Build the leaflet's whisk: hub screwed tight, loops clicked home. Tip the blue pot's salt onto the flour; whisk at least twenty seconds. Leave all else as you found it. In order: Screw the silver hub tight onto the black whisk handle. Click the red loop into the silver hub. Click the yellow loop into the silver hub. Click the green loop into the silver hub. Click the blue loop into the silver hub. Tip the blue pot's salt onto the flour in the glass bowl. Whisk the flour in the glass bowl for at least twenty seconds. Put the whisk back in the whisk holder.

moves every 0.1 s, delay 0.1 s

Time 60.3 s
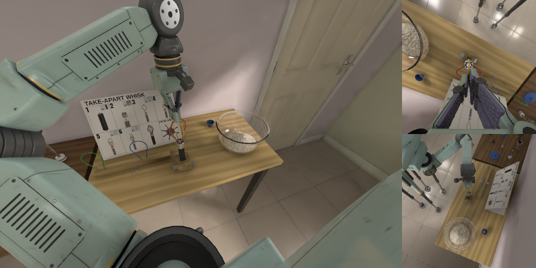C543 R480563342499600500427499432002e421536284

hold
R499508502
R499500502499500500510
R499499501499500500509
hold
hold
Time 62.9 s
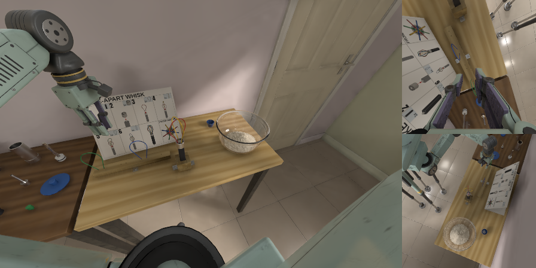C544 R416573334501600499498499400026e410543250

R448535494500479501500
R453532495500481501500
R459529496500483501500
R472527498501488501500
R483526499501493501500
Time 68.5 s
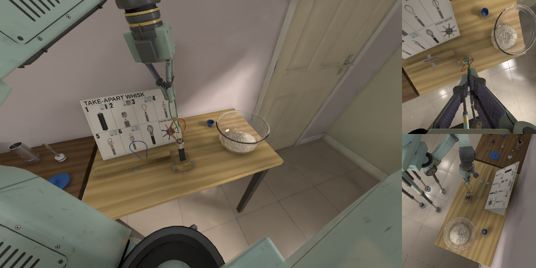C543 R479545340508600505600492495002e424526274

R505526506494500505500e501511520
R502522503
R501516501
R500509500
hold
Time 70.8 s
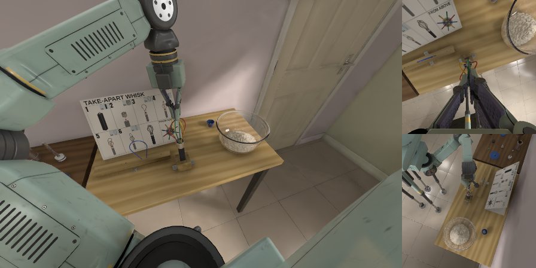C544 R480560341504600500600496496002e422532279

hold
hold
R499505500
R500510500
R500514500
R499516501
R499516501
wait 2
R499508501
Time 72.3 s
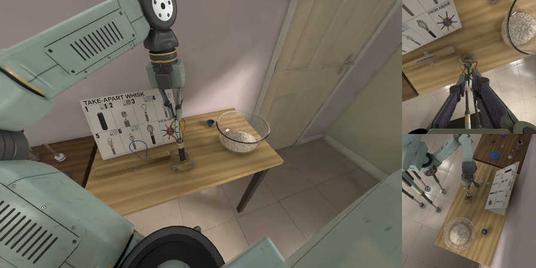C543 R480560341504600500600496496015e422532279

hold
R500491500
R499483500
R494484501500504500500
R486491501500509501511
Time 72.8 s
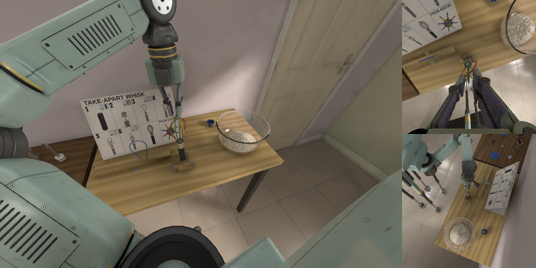C544 R480556341504600500600496495015e423531279

R473500503500515501500
R462507504500521501500
R453515505500528501500e483527495
R450522506500533501500e483523487
R453532505500535501500e486511476
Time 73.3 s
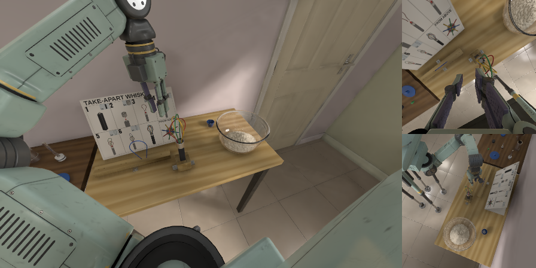C544 R461559343502600499591497458026e416541276

R458538504501534501500e488506473
R462543504501534501500e489508475
R465543504501532501500e489516483
R469539503501528501500e491514485
R475534503501524501500e493512488
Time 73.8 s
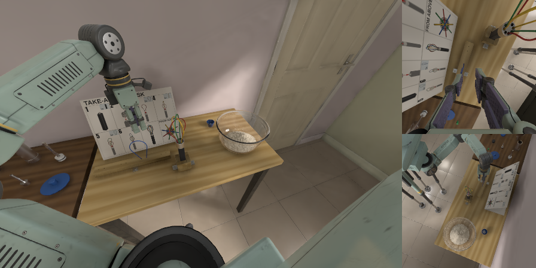C544 R440580345501600499551499414026e410547265

R483530502501516501500
R491527501500508501500
R497521500500503500500
R500515500
R500508500
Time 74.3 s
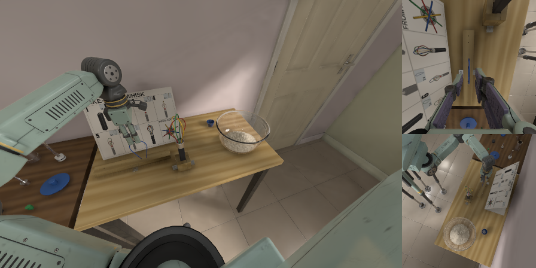C544 R434594346500600499532499405026e407553262

hold
hold
hold
R501500500500500500486
R500499500
R500499500
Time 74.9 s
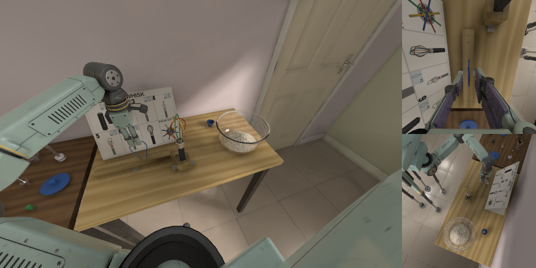C544 R434595346500600500532499405023e407554262

hold
hold
hold
R500500500500500500488
hold
hold
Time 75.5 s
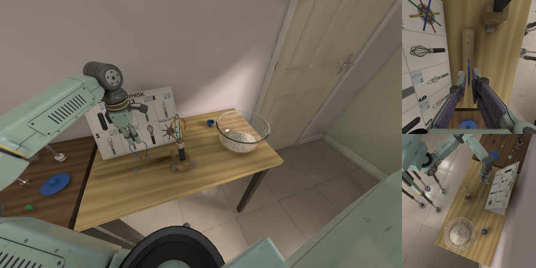C544 R434595346500600500532499405008e407554262

hold
hold
hold
hold
hold
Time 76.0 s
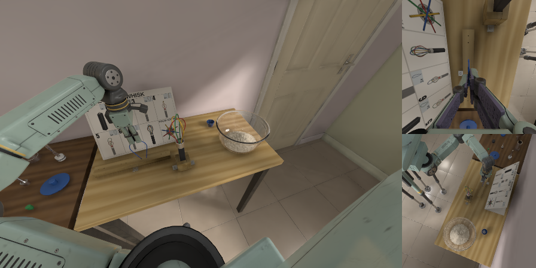C544 R434595346500600500532499405002e407554262

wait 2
R500490500
R500477500
R501461500501501500500
R504450499501502500500
R510443496502504499500
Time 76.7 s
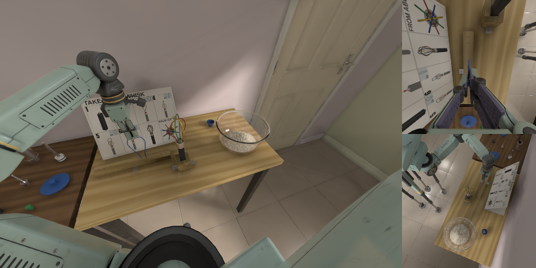C544 R434583346501600501532500405002e410547263

R517442493504506498500
R522441490506508497500
R525443489506509496500
R527445489506510495500
R530445488507510495500
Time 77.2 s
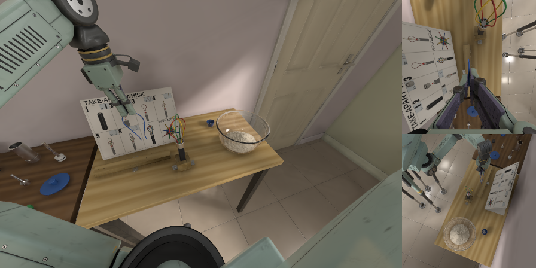C544 R444552342506599509519508402002e415536263

R534448486507510495500
R537455485506510495500
R537464485505509496500
R534472486504507496500
R528479488503506496500
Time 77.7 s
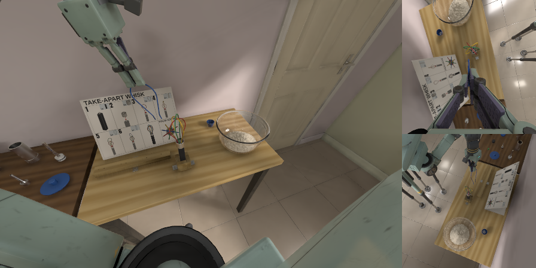C544 R463528334516597519503519402002e420528263

R521486492502504497500
R513499497502503498500
R508510502
R505517504
R505519505e496505499
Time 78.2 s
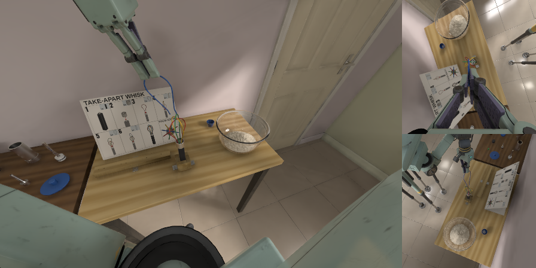C544 R472526332521596521498522402002e419528264

R505520506498500501500
R506520507497500503500
R510521511494500506500
R512521514491500508500
R513522514489500510500
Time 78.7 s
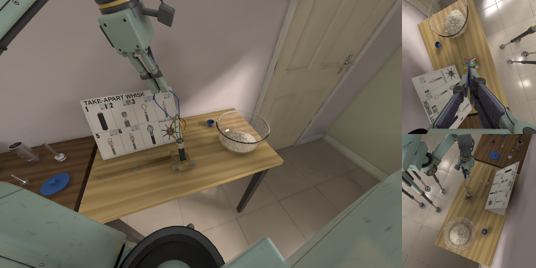C544 R475537336515598514497515401002e422527270

R511523512490500510500
R508524509492500508500
R506525507494500506500
R503522503496500503500e498511514
R501518501e492519514
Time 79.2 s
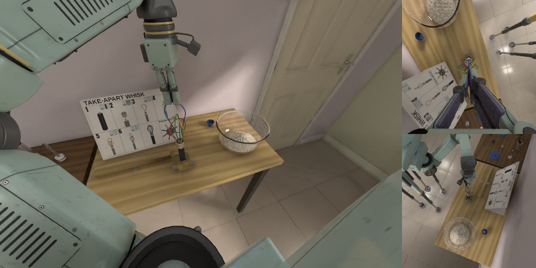C544 R480550341500600498496498400002e427526280

R499510500e493514508
Re498505503
hold
hold
hold
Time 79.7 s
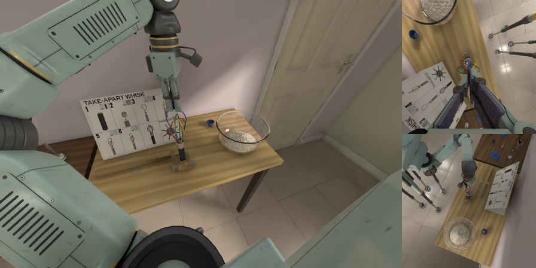C544 R480554341500600498496498400002e425529282

hold
R501501500
R501503500
R500505500
R500505500
R500505500
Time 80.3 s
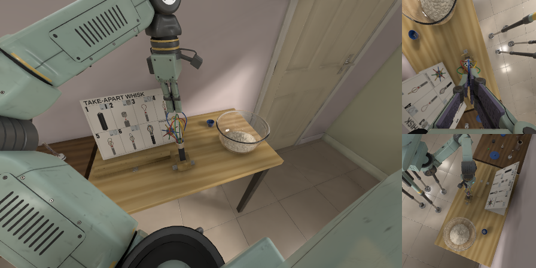C544 R480555341500600498496498400002e425530282

R500506500
R500506500
R500506500
R500506500
R500506500
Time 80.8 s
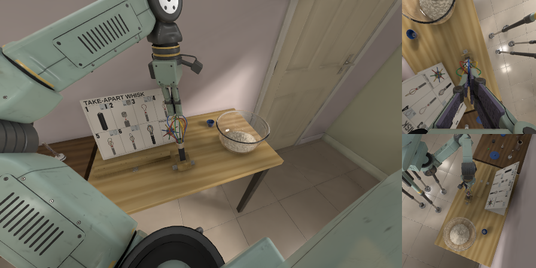C544 R480558341500600498496498400002e424532282

R500500500
hold
hold
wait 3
R500501500
R500505500
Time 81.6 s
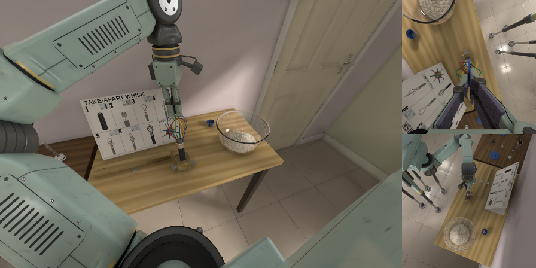C544 R480558341500600498496498400002e424532282

R500510500
R500514500
R499516501
R499517501
hold
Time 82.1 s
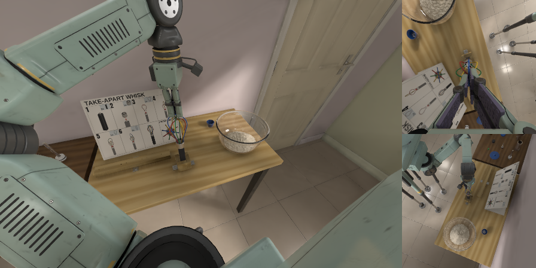C543 R480559342500600499496499400002e423532282

hold
R499507501
R499500501499500501510
R499499501500500501509
hold
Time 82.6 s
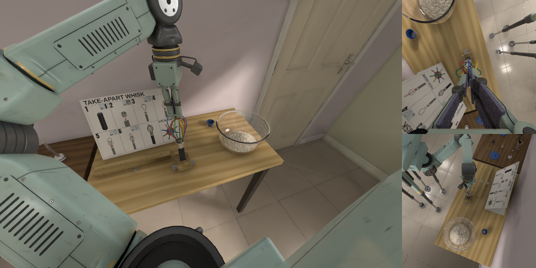C544 R480558341500600498496498400013e424532281

R500498499500500500500
hold
hold
hold
hold
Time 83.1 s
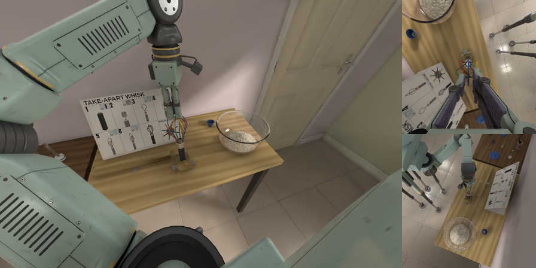C544 R480558341500600498496498400015e424532281

hold
hold
R500492500
R500483500
R501482500
R500486500
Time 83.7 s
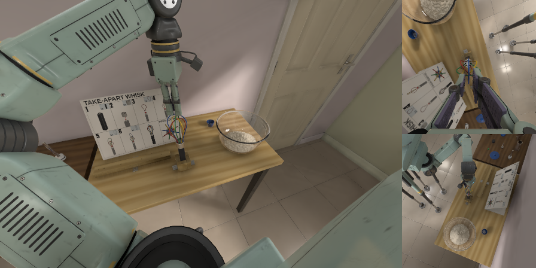C544 R480554341500600498496498400015e425529282

R500492500
hold
hold
hold
B499499500
B495495502
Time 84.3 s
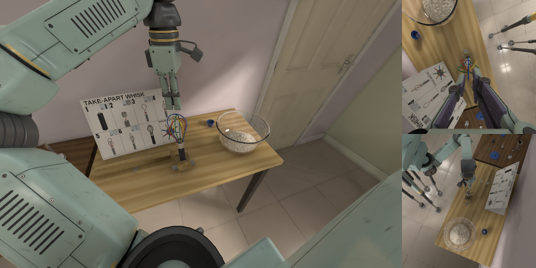C544 R480551341500600498496498400015e426528282

B490490504
B485484505
B480479507
B476474509
B472470510
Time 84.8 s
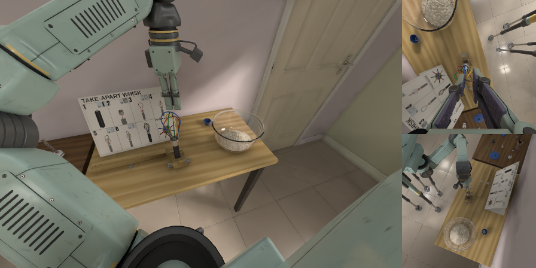C544 R480551341500600498496498400015e426528282

B469466511
B465463512
B463460513
B460458514
B460457515
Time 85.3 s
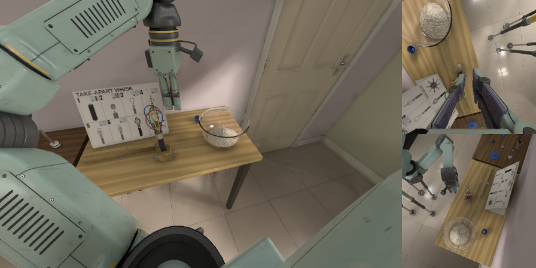C543 R480551341500600498496498400015e426528282

B459456515
B459456515
B461458514
B461458514
B464461513
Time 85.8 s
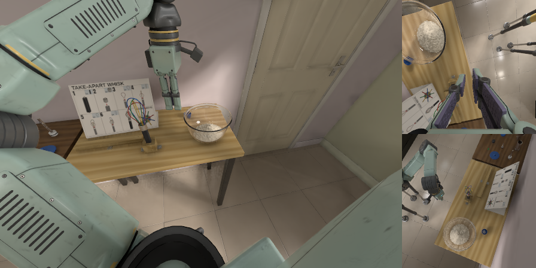C543 R480551341500600498496498400015e426528282

B466463512
B469467511
B473471510
B478476508
B482481507
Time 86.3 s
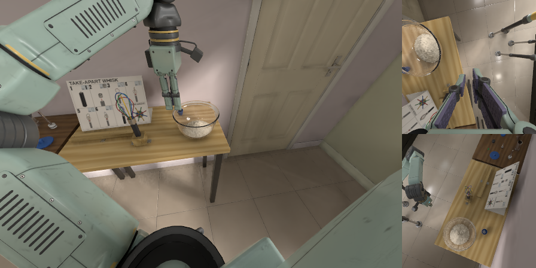C543 R480551341500600498496498400015e426528282

B487487505
B492492503
hold
hold
hold
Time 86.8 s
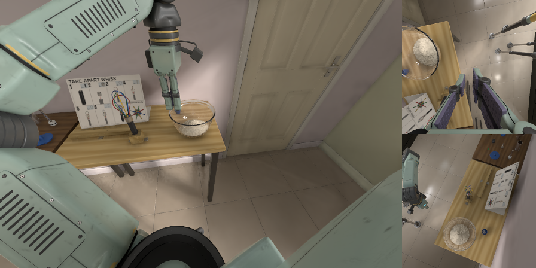C544 R480551341500600498496498400015e426528282

hold
hold
R498502510500497498540
R495505522501494496540
R492508536501491494540
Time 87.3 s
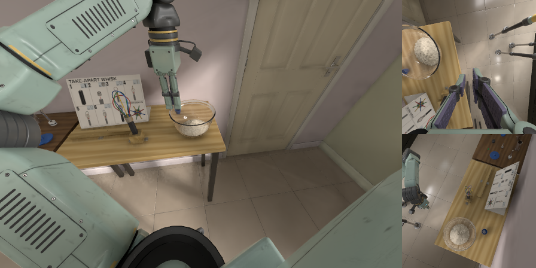C543 R479552346503600498500498400018e426530284

R490509546502488492540
R488511555502486490539
R487513558503485490500
R487516559504484490500
R488519559505483490500
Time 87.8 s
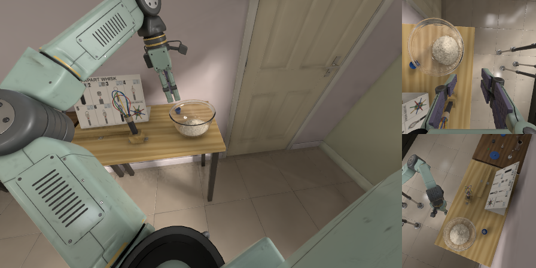C544 R473558373519598504525499403060e429537296

R488523559506484491500
R489526558507484491500
R489528556507484491500
R489529556508483492500
R489530556509484492500
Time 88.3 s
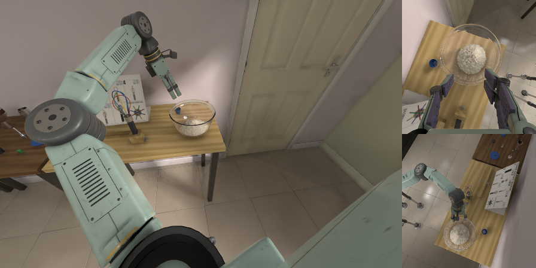C544 R467572403532593521552501415064e433548307

R490530556509484492500
R489530556508484491500
R490529555508484492500
R489529555508483492500
R490530553508484492500
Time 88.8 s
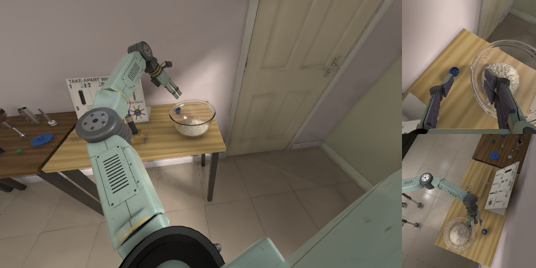C544 R462588432536583542574501433064e442560319

R491537545507487494500
R494541533506490496500
R496541519504494497500
R498537508502497499500
R500526502
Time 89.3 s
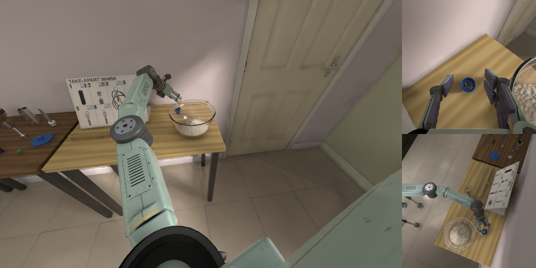C544 R459608447535577553584500445064e448572325

R500518500
R499509500
hold
hold
hold
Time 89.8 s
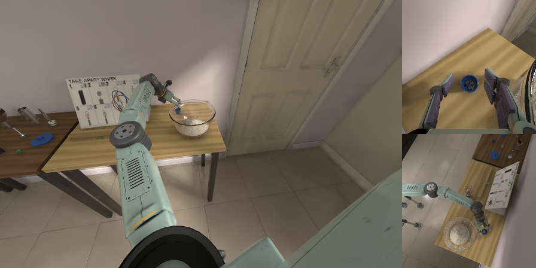C544 R459613447535577554584500445064e447575324

hold
R502509502
R503518503
R503524503
R501524501
R501521500
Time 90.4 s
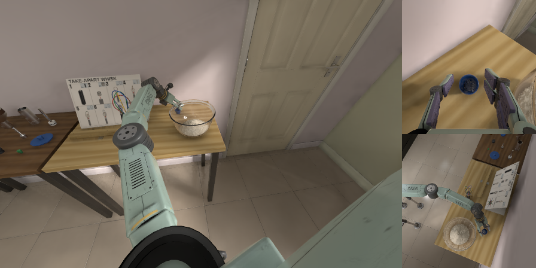C544 R460620448535577554584500445064e448579325

R500515500
R500509500
hold
hold
R500500500500500500477
hold
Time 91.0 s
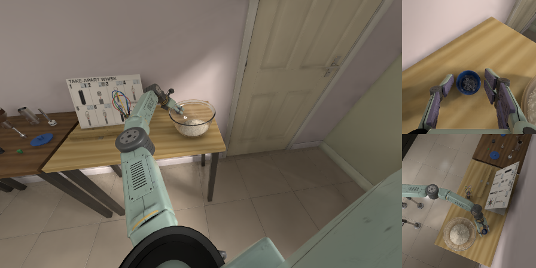C544 R460626448535577554584500445064e448581325

hold
hold
hold
hold
hold
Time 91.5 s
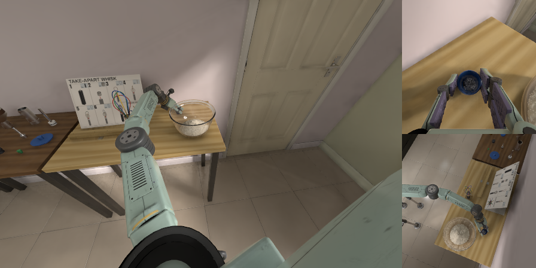C544 R460626448535577554584500445045e448581325

hold
R500489500
R500476500
R500461500
R500453500
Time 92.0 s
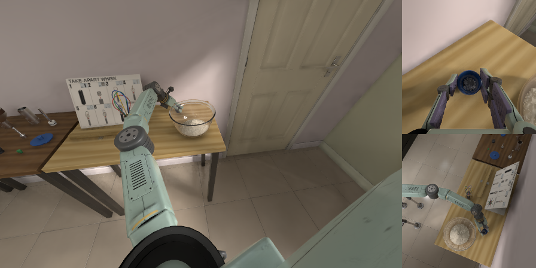C544 R460620448535577554584500445045e448577325

R501447499
R503447497501500499500
R507448492502500499500
R511452485503499498500
R518455478504498497500
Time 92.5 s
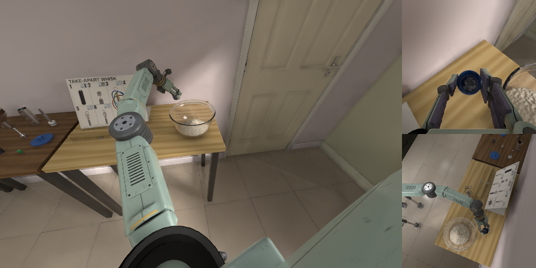C544 R462593446535576555584501446045e445564322

R523461472505498496500
R527469466506499496500
R528477464506499496500
R531487462506499495500
R533497461506498495500e473494466
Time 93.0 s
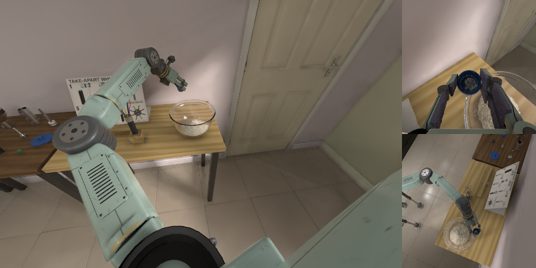C544 R475575429537567564586501449045e426558304

R531506462505497493500e477495469
R527510465502496490500
R521510474496494484500
R516508481491490477500
R509504490485486469500
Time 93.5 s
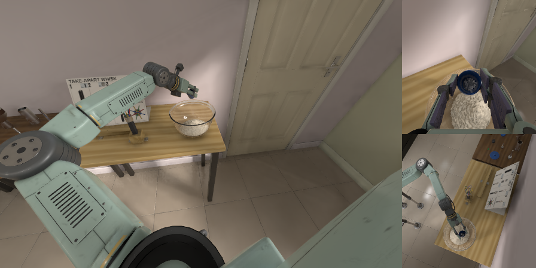C544 R489578412543558569589484458045e417558292

R504501496481483463500
R502500499478483460500
R501500500477482458500
R500499500478481458500
R500499500478481459500
